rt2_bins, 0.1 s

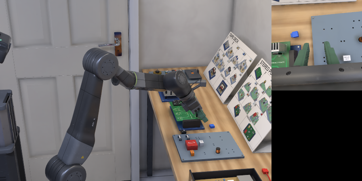R 650 251 901, 59 0 -81, 0 -100 0, 32. Base. Camera 201 -1219 1728, 9 90 -42, 99 -11 -1

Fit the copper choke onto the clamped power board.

0 131 110 124 128 128 128 180 128 128 128
